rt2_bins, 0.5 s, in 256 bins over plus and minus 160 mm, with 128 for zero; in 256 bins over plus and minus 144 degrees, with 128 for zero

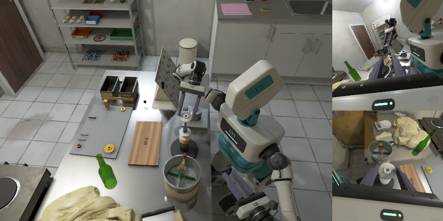R 345 -158 310, 52 46 -72, 66 -75 0, 65. L 362 230 328, -5 -100 -7, -98 6 -18, 32. Base. Camera 781 549 1210, -29 -63 -72, -90 44 -3

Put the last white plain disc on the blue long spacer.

0 130 131 115 128 128 128 144 128 128 128 128 128 128 192 128 128 128
